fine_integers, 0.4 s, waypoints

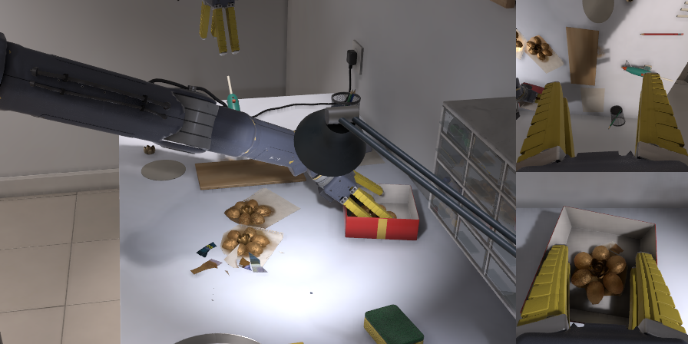R 891 -130 26, 73 -28 -62, -36 -93 0, 96. L 665 281 305, 0 0 -100, 0 100 0, 110. Camera 141 -1226 805, 34 82 -47, 92 -38 0
89106,-12977,2560,26468,-4917,12828,9623,66488,28058,30543,-7,31413,-8,11012

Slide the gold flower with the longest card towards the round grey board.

87804,-12434,8496,26490,-6123,12402,9604,66487,28030,30551,-6,31413,-2,11015
